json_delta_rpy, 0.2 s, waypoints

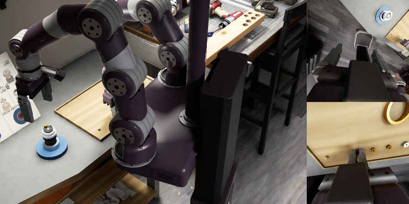R 337 -252 26, -1 0 -100, -33 -94 1, 10. L 371 184 399, 0 0 -100, 0 -100 0, 94. Base. Camera -344 1052 1309, 28 -71 -64, -93 -36 -1

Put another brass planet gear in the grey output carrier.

{"right": {"position": {"x": 2.4, "y": 3.5, "z": 10.2}, "rotation": {"roll": 0.3, "pitch": -0.3, "yaw": 0.1}, "grip": 0.00}, "left": {"position": {"x": 0.1, "y": -0.1, "z": 0.0}, "rotation": {"roll": 0.0, "pitch": -0.1, "yaw": 0.0}}}
